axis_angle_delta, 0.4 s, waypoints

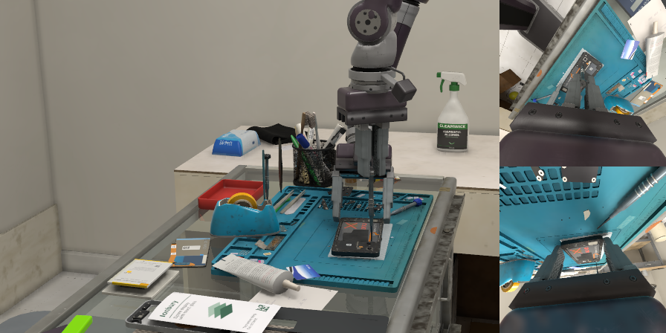R 402 75 25, -8 59 -80, -99 -14 0, 74. L 362 193 144, 0 0 -100, 85 52 0, 14. Base. Camera 121 1414 486, 33 -91 -26, -94 -33 -3

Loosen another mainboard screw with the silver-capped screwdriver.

right position: 0.0 0.0 0.0; rotation: 0.99 -0.07 -0.13 0.1; gripper: 6.8
left position: 0.2 -0.2 -0.2; rotation: 0.00 -0.01 -1.00 55.0; gripper: 0.0
base: 0.0 0.0 0.0
